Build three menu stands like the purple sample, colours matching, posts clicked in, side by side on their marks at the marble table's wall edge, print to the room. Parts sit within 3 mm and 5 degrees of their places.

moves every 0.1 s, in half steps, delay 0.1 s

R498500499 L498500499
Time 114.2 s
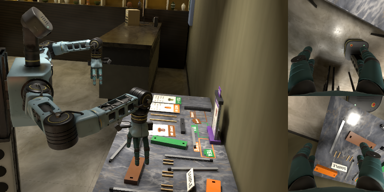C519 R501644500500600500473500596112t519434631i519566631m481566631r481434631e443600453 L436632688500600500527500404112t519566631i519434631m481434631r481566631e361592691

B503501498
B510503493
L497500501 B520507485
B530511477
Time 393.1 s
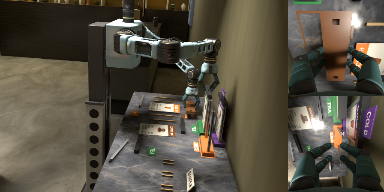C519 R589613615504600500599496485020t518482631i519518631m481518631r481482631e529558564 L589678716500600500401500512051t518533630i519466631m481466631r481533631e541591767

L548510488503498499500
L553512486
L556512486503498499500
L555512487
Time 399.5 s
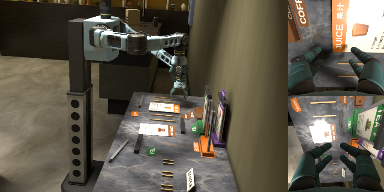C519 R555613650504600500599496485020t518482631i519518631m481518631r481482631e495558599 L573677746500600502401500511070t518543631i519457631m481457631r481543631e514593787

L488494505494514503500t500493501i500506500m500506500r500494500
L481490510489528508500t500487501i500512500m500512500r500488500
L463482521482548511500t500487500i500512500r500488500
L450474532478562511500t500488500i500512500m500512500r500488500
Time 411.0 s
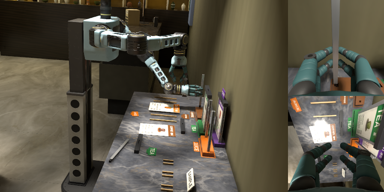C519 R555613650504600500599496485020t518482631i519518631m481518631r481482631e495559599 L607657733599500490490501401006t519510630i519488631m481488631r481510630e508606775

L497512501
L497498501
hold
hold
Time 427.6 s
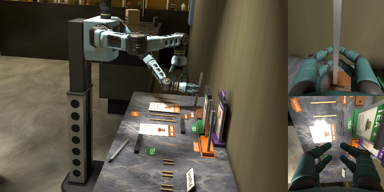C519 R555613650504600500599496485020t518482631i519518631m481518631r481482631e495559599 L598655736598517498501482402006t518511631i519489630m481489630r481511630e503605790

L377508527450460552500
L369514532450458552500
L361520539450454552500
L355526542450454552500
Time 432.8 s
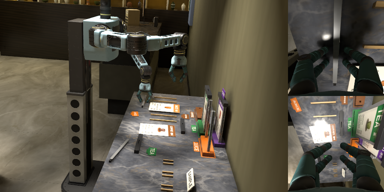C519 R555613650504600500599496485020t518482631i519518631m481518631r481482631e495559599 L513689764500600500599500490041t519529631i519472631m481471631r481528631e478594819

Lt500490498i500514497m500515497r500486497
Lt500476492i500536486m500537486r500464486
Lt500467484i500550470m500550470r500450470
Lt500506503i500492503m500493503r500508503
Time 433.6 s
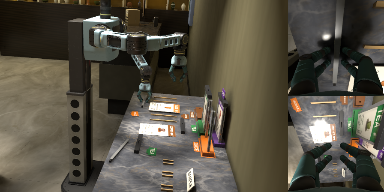C519 R555613650504600500599496485020t518482631i519518631m481518631r481482631e495559599 L513689764500600500599500490035t518525631i519474631m481475631r481525631e478594819

L499498502i500501500r500499500
L499492502i500502500
L497482501
L498470499t500499500m500501500
L498462499
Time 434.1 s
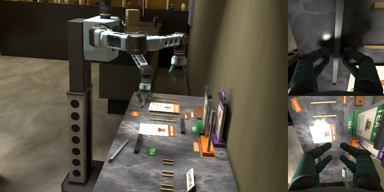C519 R555613650504600500599496485020t518482631i519518631m481518631r481482631e495559599 L513688764500600500599500490037t518527632i519474631m481474632r481526631e477593820

L498458499t500498499
L497462501
L498474499
L498486499
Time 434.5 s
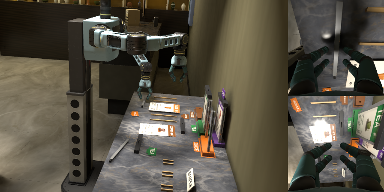C519 R555613650504600500599496485020t518482631i519518631m481518631r481482631e495559599 L513682764500600500599500490035t518525631i519474631m481475632r481526631e478590822

hold
hold
hold
L496478503t500498500i500504499m500504499r500496499
L495456504t500493498i500513496m500513496r500487496
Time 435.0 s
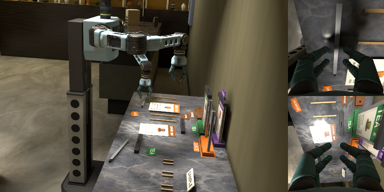C519 R555613650504600500599496485020t518482631i519518631m481518631r481482631e495559599 L513681764500600500599500490034t518525631i519474631m481475632r481526631e478589822

L496438507500502500500t500496499i500507498m500507498r500493498
L496436507t500500501i500499501m500499501r500501501
L497448505i500495502m500494502r500505502
L498462503
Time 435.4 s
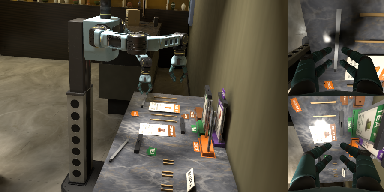C519 R555613650504600500599496485020t518482631i519518631m481518631r481482631e495559599 L513672765500600500599500489025t518522631i519480630m481481630r481520630e477583825

L499476502t500501500
Lm500499500
L497492501
hold
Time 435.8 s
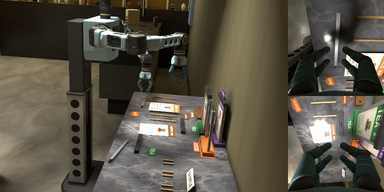C519 R555613650504600500599496485020t518482631i519518631m481518631r481482631e495559599 L513668765500600500599500489029t518523631i519478631m481477631r481523631e477581825

hold
hold
hold
L500530496500504500500
L499560493500506500500
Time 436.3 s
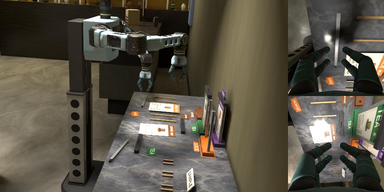C519 R555613650504600500599496485020t518482631i519518631m481518631r481482631e495559599 L512668765500600500599500489029t518523631i519478631m481477631r481523631e477581825

L499586490500508500500
L500592488
L498586492500506500500
L498572495
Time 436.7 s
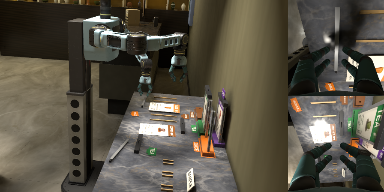C519 R555613650504600500599496485020t518482631i519518631m481518631r481482631e495559599 L513680764499600500599501486029t518523631i519478631m481477631r481523631e478590821

L498552499
L498534499
L498518499
hold
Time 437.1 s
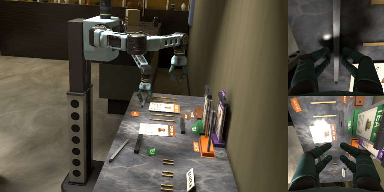C519 R555613650504600500599496485020t518482631i519518631m481518631r481482631e495559599 L513689764499600500599501484029t518523631i519478631m481477631r481523631e478594819

hold
Lt500495500i500505500m500505500r500495500
hold
Lm500505500
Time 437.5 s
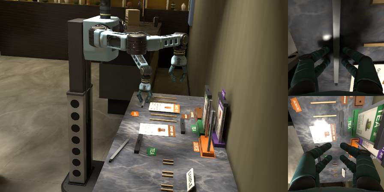C519 R555613650504600500599496485020t518482631i519518631m481518631r481482631e495559599 L513689764500600500599500484027t518521631i519478631m481479631r481522631e478594819

Lt500495500i500506500m500505500r500495500
Lt500495500m500505500r500495500
Lt500495500i500506500m500505500r500495500
Lt500498500i500506500m500505500r500495500
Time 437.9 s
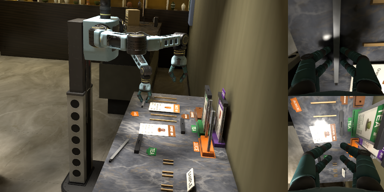C519 R554613650504600500599496485020t518482631i519518631m481518631r481482631e495559599 L513689764499600500599501484018t518515631i519481632m481484631r481517631e478594819

Lt500501500i500507499m500505500r500495500
Lm500501500r500495500
Li500507499r500499500
Lt500499500i500501499m500502499r500499499
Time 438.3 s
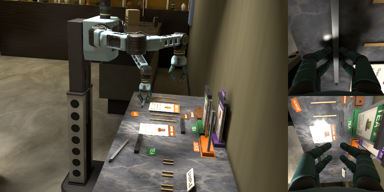C519 R555613650504600500599496485020t518482631i519518631m481518631r481482631e495559599 L513689764499600500599501484014t518515631i519485631m481486632r481514631e478594819

Lt500486494i500521490m500523489r500479490
Lt500473485i500538474m500540473r500462474
Lt500466476i500546459m500547457r500453457
Lt500468478i500545460m500546458r500453458
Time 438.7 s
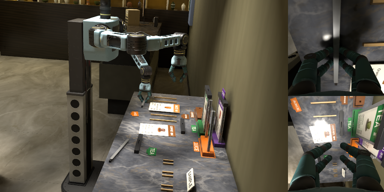C519 R555613650504600500599496485020t518482631i519518631m481518631r481482631e495559599 L513689764500600500599500484007t518512630i519488630m481489631r481512630e478594819

L497492501
L497478501t500470480r500455459
L498456499
L498440499
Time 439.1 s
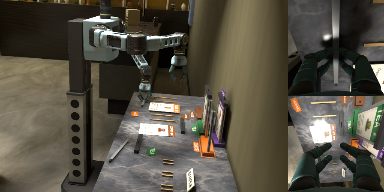C519 R555613650504600500599496485020t518482631i519518631m481518631r481482631e495559599 L513688764500600500599500484006t518511629i519489630m481489630r481511630e478593820

L498448499
hold
L498486499
hold
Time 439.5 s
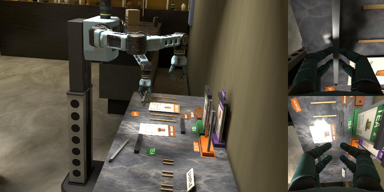C519 R555613650504600500599496485020t518482631i519518631m481518631r481482631e495559599 L513681764500600500599500484006t518511629i519489630m481489630r481511630e478590822

hold
hold
L509490496503506486500
L523482488507514472500
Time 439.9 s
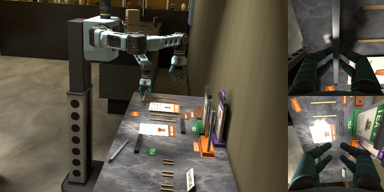C519 R555613650504600500599496485020t518482631i519518631m481518631r481482631e495559599 L513680764501600500599499484006t518511629i519489630m481489630r481511630e478590822

L550466476511526456500
L577456465518534444500
L605446456524542438500
L624440451527544435500
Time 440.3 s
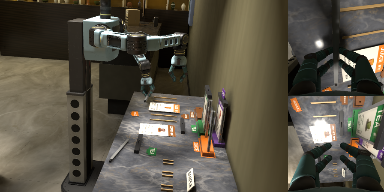C519 R555613650504600500599496485020t518482631i519518631m481518631r481482631e495559599 L524675760527596506592476467006t518511629i519489630m481489630r481511630e479592820

L638438447531546437500
L645440446533546441500
L649444446536546444500
L652448446538546445500
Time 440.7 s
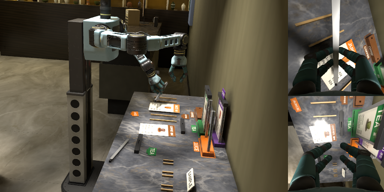C519 R555613650504600500599496485020t518482631i519518631m481518631r481482631e495559599 L547666752557581510569458441006t518511629i519489630m481489630r481511630e485599813

L656452448540546445500
L656458450542546446500
L655464452545546445500
L652470455546546443500
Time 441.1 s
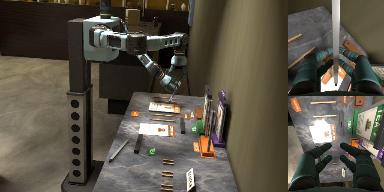C519 R555613650504600500599496485020t518482631i519518631m481518631r481482631e495559599 L572659744580559509540458419006t518511629i519489630m481489630r481511630e494603804

L643476459548544444500
L633482463548542442500
L619490468549538441500
L605496472549534441500t500470481i500545459
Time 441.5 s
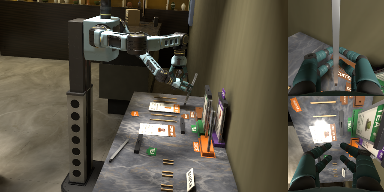C519 R555613650504600500599496485020t518482631i519518631m481518631r481482631e495559599 L594655737595531501509473404006t518511629i519489630m481489630r481511630e501605793

L579502478544528447500
L557502484538522457500
L534504489528516467500
L519502495519510479500
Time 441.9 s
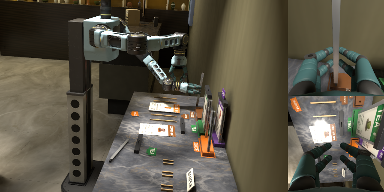C519 R555613650504600500599496485020t518482631i519518631m481518631r481482631e495559599 L606655734599506492492494401006t518511629i519489630m481489630r481511630e505607782

L508500498512506486500
hold
L500498500
L500498500
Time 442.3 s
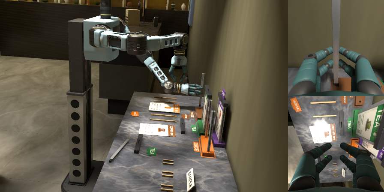C519 R555613650504600500599496485020t518482631i519518631m481518631r481482631e495559599 L607655733599500489489500401006t518511629i519489630m481489630r481511630e506607779

hold
hold
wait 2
L497500496
L498502495
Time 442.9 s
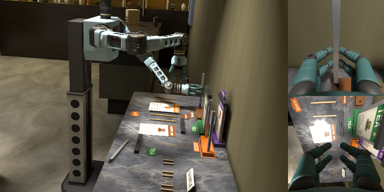C519 R555613650504600500599496485020t518482631i519518631m481518631r481482631e495559599 L607655733599500489489500401006t518511629i519489630m481489630r481511630e506608778

L499502490
L497502489t500471482m500546457r500455458
L498504492
L497508496502500501500
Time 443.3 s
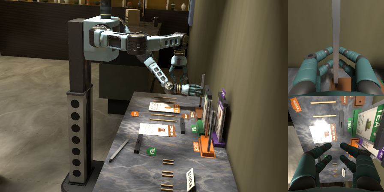C519 R555613650504600500599496485020t518482631i519518631m481518631r481482631e495559599 L607656732599500489489500401006t518511629i519489630m481489630r481511630e506608776

L498510499
L498512499
L498512499
L497512501
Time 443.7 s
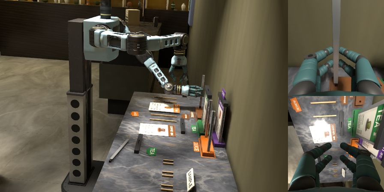C519 R555613650504600500599496485020t518482631i519518631m481518631r481482631e495559599 L607658731599501489489501401006t518511629i519489630m481489630r481511630e506609774

L497512501
L497512501
L497512501
L497510501
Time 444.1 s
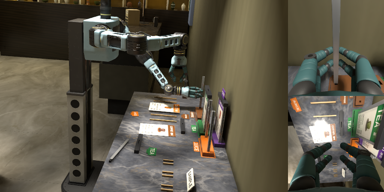C519 R555613650504600500599496485020t518482631i519518631m481518631r481482631e495559599 L607660731599501489489501401006t518511629i519489630m481489630r481511630e506609772

hold
hold
L497500501
hold
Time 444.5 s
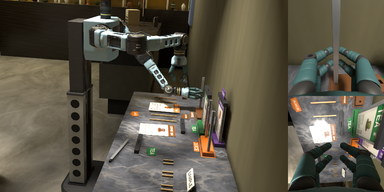C519 R555613650504600500599496485020t518482631i519518631m481518631r481482631e495559599 L607661731599501489489501401006t518511629i519489630m481489630r481511630e506609771

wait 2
L497502501
L497506501
L497510501
L497514501
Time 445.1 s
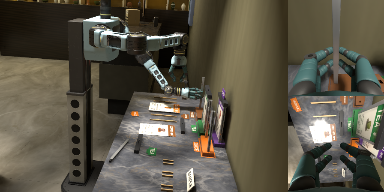C519 R554613650504600500599496485020t518482631i519518631m481518631r481482631e495559599 L607662731599500489489501401006t519511629i519489630m481489630r481511630e506610769

L497518501
L497520501
L497520501
Lt500469479i500544460m500546458r500455460
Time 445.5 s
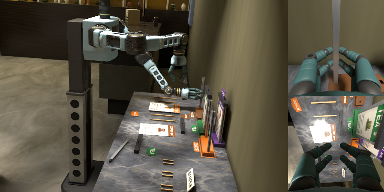C519 R554613650504600500599496485020t518482631i519518631m481518631r481482631e495559599 L608662731599500489489501401006t519511629i519489630m481489630r481511630e506610767

L496518503
hold
hold
hold
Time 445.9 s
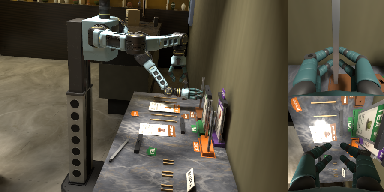C519 R554613650504600500599496485020t518482631i519518631m481518631r481482631e495559600 L608662731599500489489501401006t519511629i519489630m481489630r481511630e506610766

L496512503
L496506503
L496500503
L496496503
L496494503
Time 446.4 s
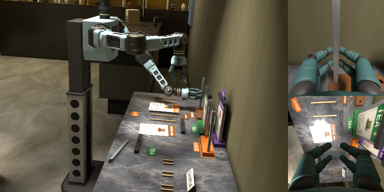C519 R555613650504600500599496485020t518482631i519518631m481518631r481482631e495559599 L608662731599501489489501401006t519511629i519489630m481489630r481511630e506610769

L496492503
hold
hold
hold
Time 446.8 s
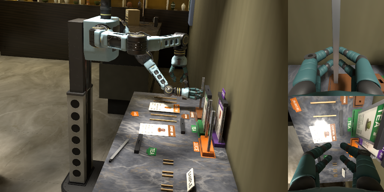C519 R555613650504600500599496485020t518482631i519518631m481518631r481482631e495559599 L608662731599501489489501401006t519511629i519489630m481489630r481511630e506610771

L497494501
hold
hold
hold
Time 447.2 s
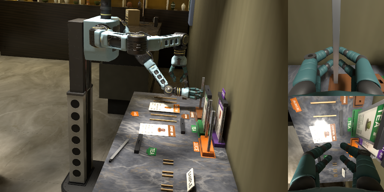C519 R555613650504600500599496485020t518482631i519518631m481518631r481482631e495559599 L608661732599501489489501401006t519511629i519489630m481489630r481511630e506610771

L497498501
L496502503
hold
Lt500476486i500537473m500538472r500462473
Lt500491496i500514493m500515493r500485493
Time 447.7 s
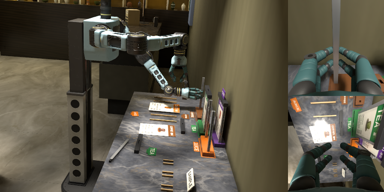C519 R555613650504600500599496485020t518482631i519518631m481518631r481482631e495559599 L608662732599501489489501401006t519511629i519489630m481489630r481511630e506610770

Lt500501500i500499500m500499500r500501500
Lt500503500i500497500m500497500r500503500
Lt500505500i500496500m500496500r500505500
Lt500512501i500489500m500488500r500512500
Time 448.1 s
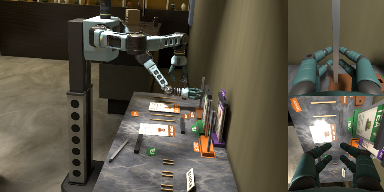C519 R555613650504600500599496485020t518482631i519518631m481518631r481482631e495559599 L607662732599501489489501401014t519515629i519485630m481485631r481515630e506610770

Lt500512501i500489500m500488500r500512500
Lt500507501i500492500m500492500r500508500
L497498501t500502501
hold
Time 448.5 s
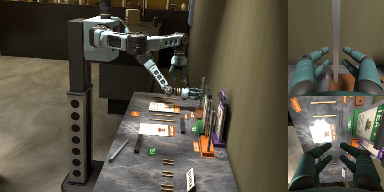C519 R555613650504600500599496485020t518482631i519518631m481518631r481482631e495559599 L608662732599501489489501401034t519525631i519475631m481475631r481525631e506610770

hold
L490498501
L480498503
L466498504
L458496506
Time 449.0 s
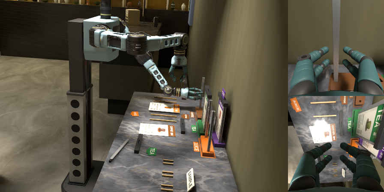C519 R555613650504600500599496485020t518482631i519518631m481518631r481482631e495559599 L605662732599501489489501401034t519525631i519475631m481475631r481525631e505610772

L453496506
L453498506
L461498503
L476498502
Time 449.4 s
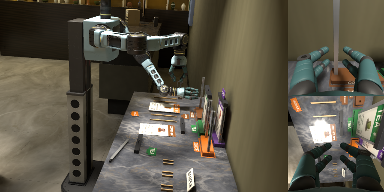C519 R555613650504600500599496485020t518482631i519518631m481518631r481482631e495559599 L599662733599501489489501401034t519525631i519475631m481475631r481525631e502611779

L486498501
L493498501
hold
hold
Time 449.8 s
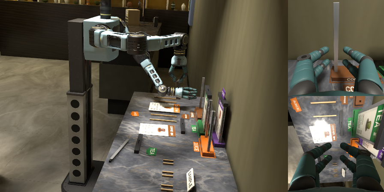C519 R555613650504600500599496485020t518482631i519518631m481518631r481482631e495559599 L597662733599501489489501401034t519525631i519475631m481475631r481525631e502611780

hold
L500498528
L504498558
L510498597
L512498621
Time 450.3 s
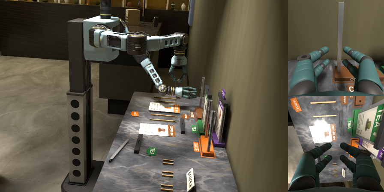C519 R555613650504600500599496485020t518482631i519518631m481518631r481482631e495559599 L598662739599501489489501401034t519525631i519475631m481475631r481525631e501610784

L513498620
L509498602
L505498565
hold
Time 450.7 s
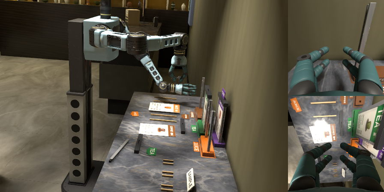C519 R555613650504600500599496485020t518482631i519518631m481518631r481482631e495559599 L600662756599501489489501401034t519525631i519475631m481475631r481525631e500606792

hold
hold
hold
B501501500
B505508500
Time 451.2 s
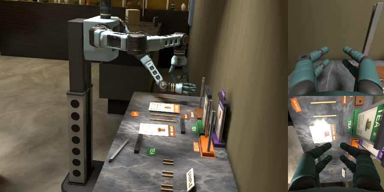C519 R555613650504600500599496485020t518482631i519518631m481518631r481482631e495559599 L600662758599501489489501401034t519525631i519475631m481475631r481525631e500606792

B512520500
B520533500
B527543501
B530549501
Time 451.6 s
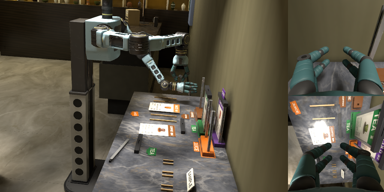C519 R561613657504600500599496485020t518482631i519518631m481518631r481482631e504559611 L606661765599501489489501401034t519525631i519475631m481475631r481525631e509606803

B530549501
B526542500
B519531500
B510516500
